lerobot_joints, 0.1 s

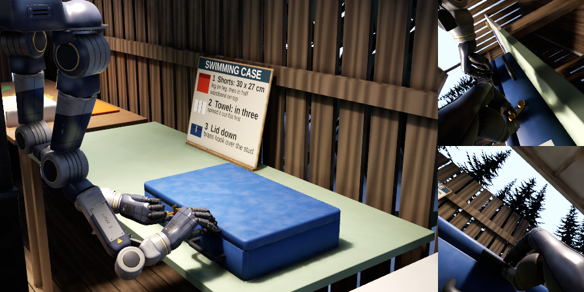R joints 61 -13 14 60 -66 91 46, 329 -347 111, 93 0 -37, 37 0 93, 4, tips 15 33 124, 21 51 125, 4 53 125, -13 51 121, -27 49 110. L joints 37 2 -119 64 -104 -41 38, 320 -160 77, 97 -6 -23, 6 100 0, 1, tips 15 -36 124, 17 -57 126, 7 -45 63, -10 -43 56, -22 -42 51. Torso joints 759. Base. Camera -431 -1454 716, 56 78 -28, 81 -59 -1
{"right_j1.pos": 60.6, "right_j2.pos": -12.7, "right_j3.pos": 14.2, "right_j4.pos": 59.5, "right_j5.pos": -65.8, "right_j6.pos": 91.3, "right_j7.pos": 45.6, "right_grip.pos": 4, "right_thumb_x.pos": 15.2, "right_thumb_y.pos": 32.9, "right_thumb_z.pos": 124.0, "right_index_x.pos": 20.6, "right_index_y.pos": 51.3, "right_index_z.pos": 124.9, "right_middle_x.pos": 4.2, "right_middle_y.pos": 52.6, "right_middle_z.pos": 125.1, "right_ring_x.pos": -12.7, "right_ring_y.pos": 50.8, "right_ring_z.pos": 121.3, "right_little_x.pos": -27.1, "right_little_y.pos": 49.3, "right_little_z.pos": 109.6, "left_j1.pos": 37.3, "left_j2.pos": 2.4, "left_j3.pos": -119.3, "left_j4.pos": 63.7, "left_j5.pos": -104.3, "left_j6.pos": -40.9, "left_j7.pos": 38.5, "left_grip.pos": 1, "left_thumb_x.pos": 14.7, "left_thumb_y.pos": -35.6, "left_thumb_z.pos": 124.1, "left_index_x.pos": 16.6, "left_index_y.pos": -57.2, "left_index_z.pos": 125.6, "left_middle_x.pos": 6.6, "left_middle_y.pos": -45.0, "left_middle_z.pos": 62.6, "left_ring_x.pos": -10.3, "left_ring_y.pos": -43.0, "left_ring_z.pos": 55.6, "left_little_x.pos": -21.9, "left_little_y.pos": -41.7, "left_little_z.pos": 50.9, "t1.pos": 759.3, "forward.pos": 0.0, "left.pos": 0.0, "turn_left.pos": 0.0}

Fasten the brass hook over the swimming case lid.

{"right_j1.pos": 60.4, "right_j2.pos": -12.5, "right_j3.pos": 13.7, "right_j4.pos": 59.6, "right_j5.pos": -65.9, "right_j6.pos": 90.3, "right_j7.pos": 45.8, "right_grip.pos": 0, "right_thumb_x.pos": 17.3, "right_thumb_y.pos": 64.5, "right_thumb_z.pos": 109.2, "right_index_x.pos": 20.0, "right_index_y.pos": 43.8, "right_index_z.pos": 122.0, "right_middle_x.pos": 4.5, "right_middle_y.pos": 48.1, "right_middle_z.pos": 123.3, "right_ring_x.pos": -13.0, "right_ring_y.pos": 49.3, "right_ring_z.pos": 121.2, "right_little_x.pos": -27.0, "right_little_y.pos": 49.3, "right_little_z.pos": 109.6, "left_j1.pos": 37.8, "left_j2.pos": 1.2, "left_j3.pos": -118.4, "left_j4.pos": 63.3, "left_j5.pos": -105.2, "left_j6.pos": -40.4, "left_j7.pos": 35.3, "left_grip.pos": 0, "left_thumb_x.pos": 19.8, "left_thumb_y.pos": -69.1, "left_thumb_z.pos": 107.3, "left_index_x.pos": 22.8, "left_index_y.pos": -24.2, "left_index_z.pos": 107.1, "left_middle_x.pos": 6.6, "left_middle_y.pos": -45.0, "left_middle_z.pos": 63.0, "left_ring_x.pos": -10.6, "left_ring_y.pos": -42.6, "left_ring_z.pos": 55.6, "left_little_x.pos": -21.4, "left_little_y.pos": -41.3, "left_little_z.pos": 50.9, "t1.pos": 759.5, "forward.pos": -0.1, "left.pos": 0.0, "turn_left.pos": 0.0}
